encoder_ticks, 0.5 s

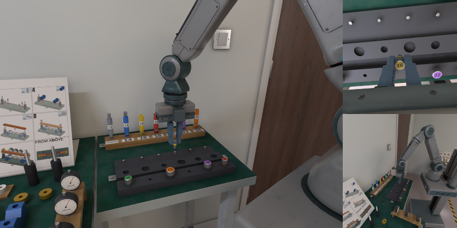R joints -8 27 10 120 -8 34 42, 467 124 91, -1 0 -100, -30 -95 0, 14. Torso joints 518. Base. Camera 12 471 392, 76 -55 -35, -59 -81 1
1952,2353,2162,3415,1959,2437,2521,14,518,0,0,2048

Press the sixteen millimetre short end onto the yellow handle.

1977,2460,2160,3121,1963,2623,2464,0,518,0,0,2048
